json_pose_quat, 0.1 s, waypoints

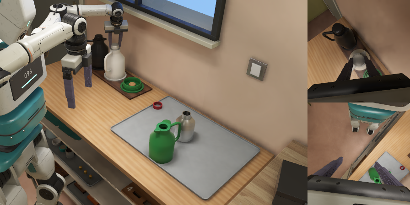R 371 -34 434, 0 0 -100, 0 100 0, 128. L 200 782 228, -17 29 -94, 86 51 0, 44. Base. Camera 836 -930 1107, -18 80 -58, 97 25 5
{"right": {"position": [0.371, -0.034, 0.434], "rotation": [0.000, 0.000, 1.000, 0.001], "gripper": 0.128}, "left": {"position": [0.200, 0.782, 0.228], "rotation": [0.149, -0.489, -0.855, -0.086], "gripper": 0.044}, "base": [0.000, 0.000, 0.000]}

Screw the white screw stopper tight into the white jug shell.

{"right": {"position": [0.371, -0.033, 0.434], "rotation": [0.000, 0.000, 1.000, 0.000]}, "left": {"position": [0.199, 0.782, 0.224], "rotation": [0.121, -0.687, -0.707, -0.119], "gripper": 0.034}}
